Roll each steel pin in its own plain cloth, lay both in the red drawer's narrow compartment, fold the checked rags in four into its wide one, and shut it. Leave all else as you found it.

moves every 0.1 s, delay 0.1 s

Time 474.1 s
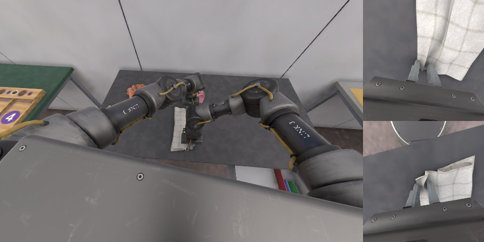C560 R513681311500600500400500507020e563577316 L514681376500600500400500506020e484583327 E512560

hold
hold
hold
R499501501500500500496 L500502500499500499496
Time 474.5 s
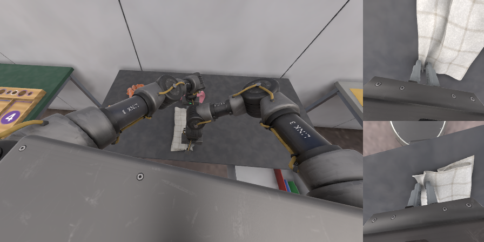C560 R513681311499600500400499507014e563577316 L514681376500600500400500507014e484583328 E512560

hold
hold
R500501500 L500502500500500500500
R500501500500500500497 L500502500500500500497
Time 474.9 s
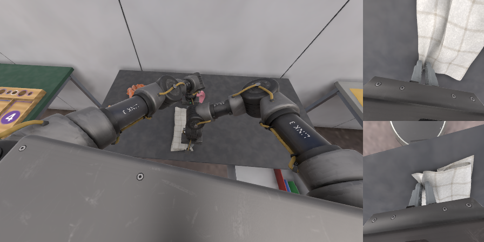C560 R512681311499600500400500507010e563577316 L514681376501600500400501507010e484583327 E512560

R500501500500500500497 L500502500500500500497
R500501500500500500495 L500502499500500500495
hold
hold
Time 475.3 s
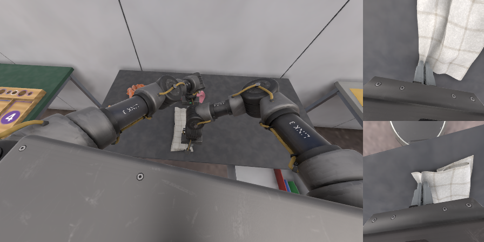C560 R512681311499600500400499507002e563577316 L514681376501600500400501507002e484583327 E512560

hold
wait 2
R499494501500499500500 L498495500500499500500
R498487501500498500500 L498488499500498500500
R497479501500497500500 L497479501500497500500
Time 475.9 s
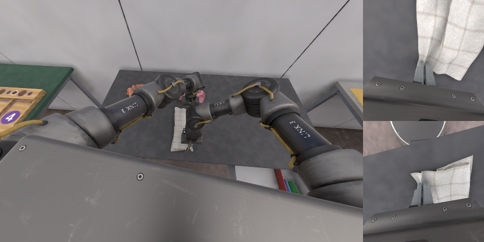C560 R512679311499600500400499506002e563575316 L513679376501600500400500506002e481580330 E512560

R498475500500497500500 L497475499499497500500
R500469501500495500500 L494468499499495500500
R503466501500493500500 L491464499499492500500
R505461501500491500500 L487459500500491500500
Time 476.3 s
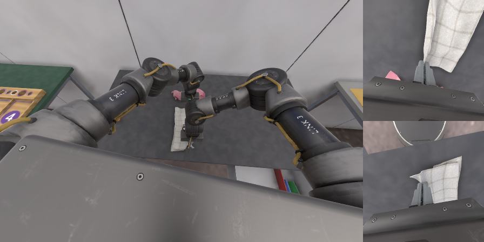C560 R512668312499600500400499500002e564567318 L511668376500600500400500499002e471570338 E512560

R505458501499490500500 L484457499500490500500
R506457501499490500500 L482457499500491500500
R508459502500490499500e509462502 L481459498499490500500
R511464503500488499500e510464501 L482464498499488500500
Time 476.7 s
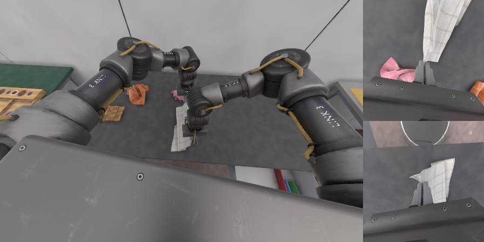C560 R515652312499600500401500487002e568554320 L505652376501600500401501486002e458559344 E512560

R512467504500485500500 L483467498499485500500e476472507
R514471506499483500500 L483472496499483500500e477472506
R517471509500483500500 L483471496499483500500e478469504
R519473511500483500500 L482473495499483500500e479471502
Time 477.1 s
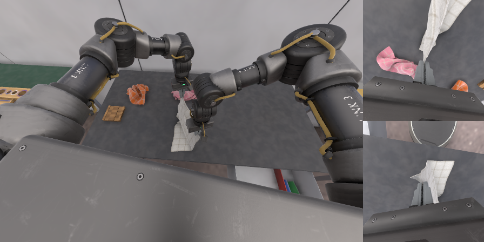C560 R520639315500600500406500466002e574541319 L498639374501600500406501466002e448548346 E512560

R520474512500483500500 L482473494500483500500e478472501
R520475514500483500500 L482474494500482500500e479475500
R519477515500483500500 L484477493499483500500e480480499
R518478516500483500500 L485478493499483500500e482483498
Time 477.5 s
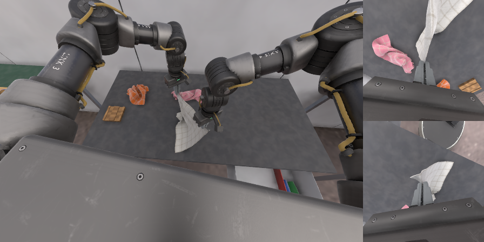C560 R527630320499600500416500446002e582532317 L491630372501600500416501445002e440539347 E512560

R516479516500483500500 L485479492499483500500e484484498
R514480517500482500500 L486479491500482501500e484481497
R512480519500481500500 L486479491500481500500e485482497
R512481521500481499500 L486481489500481500500e485482496
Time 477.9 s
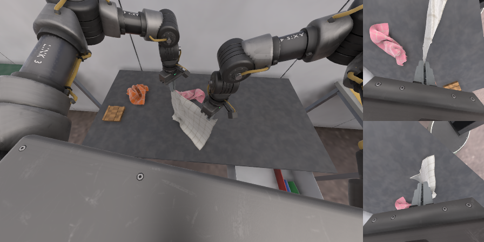C560 R533622327499600500432499427002e587525314 L486621369501600500432501427002e433531346 E512560

R511481523500481499500 L486481488499481500500e485481495
R511481525500481500500 L486482487499481500500e484481494
R510482526500481500500 L487482487499481500500e486482494
R509484527501481500500 L489484486500481500500e487481493
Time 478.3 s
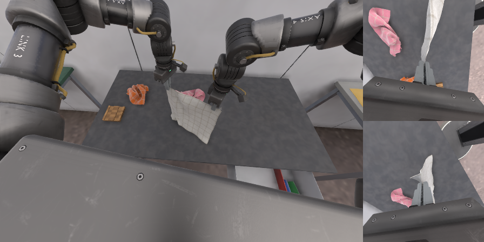C560 R538614336499600499452499412002e588519312 L480614364501600500453500412002e426524343 E512560

R508486528501481500500 L491486486500481500500
R507489528500481500500 L492489487500481500500
R505491528500481500500 L494491488499481500500
R502494527500481500500 L497494489499481500500
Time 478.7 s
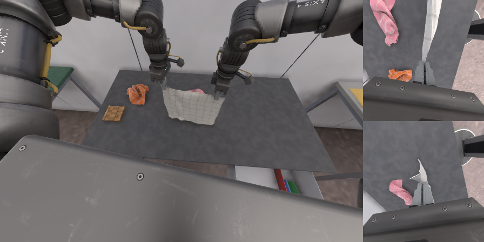C560 R540609347500600499476499403002e585516311 L477609359501600500477501403002e422520342 E512560

R501496527501482500500 L499496489499482500500e498492497
R500497527501482500500 L500497489500483500500e501488496
R500497527501483500500 L500496490500483500500e501491497
R498497527501483500500 L500497489500483500500e499495498
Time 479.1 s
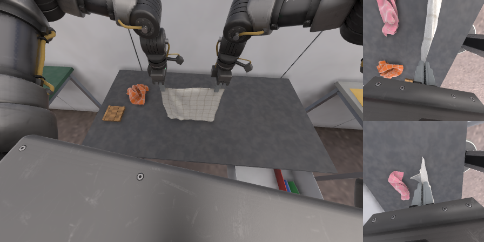C560 R540608357499600500500500400002e578515313 L477608355501600500500500400002e421517340 E512560

R497498527500483500500 L500498490499483500500e499499499
R495498528500483500500 L501498491499483500500
R493499529500483500500 L501499491499483500500
R492499529501483500500 L502499491500483500500
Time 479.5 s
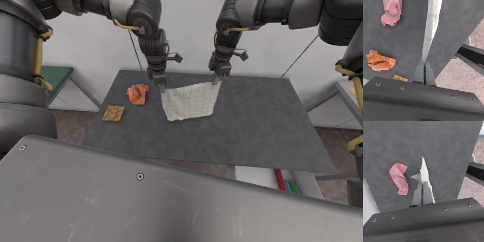C560 R539607368499600499522499403002e568517314 L477607351501600500523500403002e421516340 E512560

R492499527501484500500 L503499492500484500500
R495499517501489499500 L502499495500489500500
R498500507
R500500501
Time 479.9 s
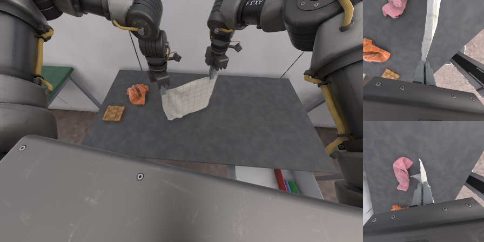C560 R537607375500600500537500407002e558521315 L478607349501600500538500407002e421517340 E512560

hold
hold
hold
hold
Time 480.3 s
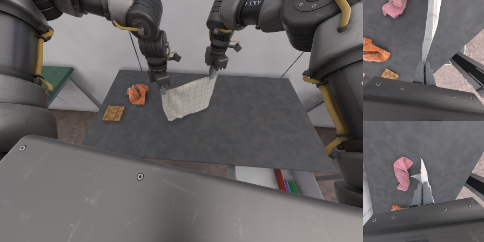C560 R536607376500600500537500407002e558521316 L478607349501600500538500407002e420517340 E512560

hold
hold
hold
hold
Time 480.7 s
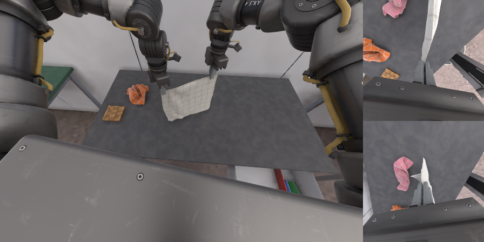C560 R537607376500600500537500407002e558521315 L478607349501600500538500407002e421517340 E512560

hold
hold
hold
hold
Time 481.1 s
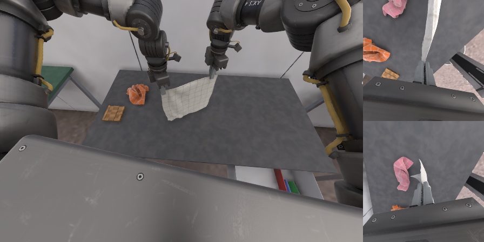C560 R537607376500600500537500407002e558521315 L478607349501600500538500407002e421517340 E512560

hold
hold
hold
hold
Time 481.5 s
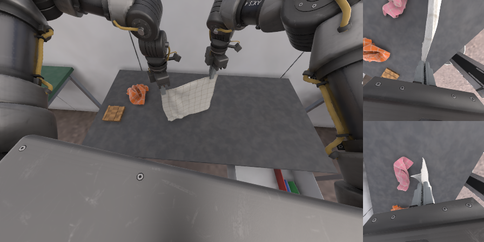C560 R537607376500600500537500407002e558521315 L478607349501600500538500407002e421517340 E512560

hold
hold
hold
hold
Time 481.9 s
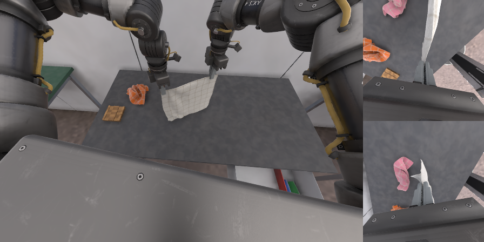C560 R537607376500600500537500407002e558521315 L478607349501600500538500407002e421517340 E512560

hold
hold
hold
hold
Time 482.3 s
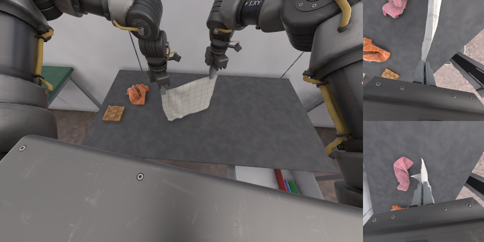C560 R537607376500600500537500407002e558521315 L478607349501600500538500407002e421517340 E512560

hold
R501506497 L502506496
R503512493 L503512493
R505516489 L505516488
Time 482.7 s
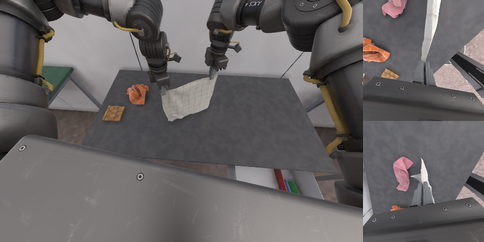C560 R537609374500600500537500407002e560521316 L478609348501600500538500407002e421518341 E512560

R507516486500500501500 L507517486
R509518480 L510518480
R511519475 L512519475
R512520471 L513520471
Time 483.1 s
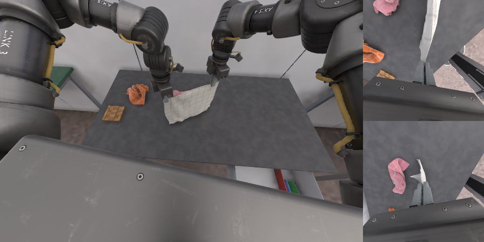C560 R540616367500600500537500407002e570521316 L482616341501600500538500407002e425523343 E512560

R513520470 L513520470
R513520471 L513520471e522511505
R511519475 L511519474
R509519478 L510518478
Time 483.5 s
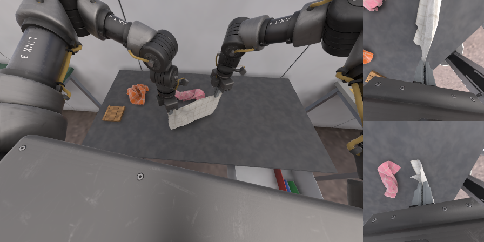C560 R545624357499600500537500407002e580523315 L486624330501600500538500407002e434528345 E512560

R508519479 L509518480
R509519480e518513499 L509519481
R509518481e520517499 L509519480
R510519480e519518499 L509519480
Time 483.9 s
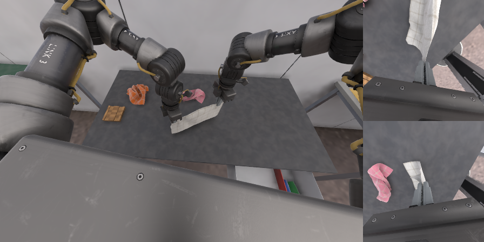C560 R548631349499600500537500407002e588527314 L490632323501600500538500407002e441534346 E512560

R510520479 L510519479
R510521478 L510520478
R509521477 L510522476
R510522475 L510523475
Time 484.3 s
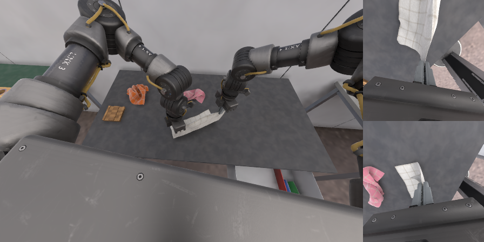C560 R552640340499600500537500407002e594533314 L494640314501600500538500407002e450542346 E512560

R511523474 L511523475
R512524474 L512523474
R511523475e519524495 L512522475
R508516483e517522495 L508515482
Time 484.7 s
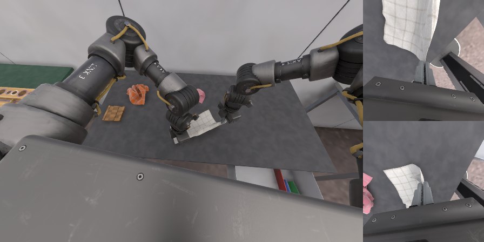C560 R556649331499600500537500407002e600540312 L498649304501600500538500407002e461552344 E512560

R503507492
hold
hold
hold
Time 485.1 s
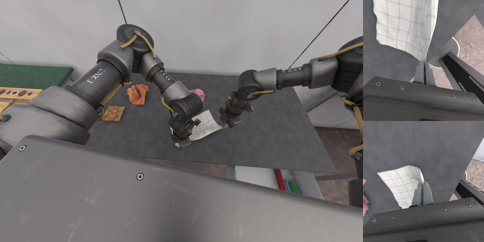C560 R557651329499600500537500407002e603543311 L499650302501600500538500407002e463554343 E512560

L500500500
hold
R501500500
hold
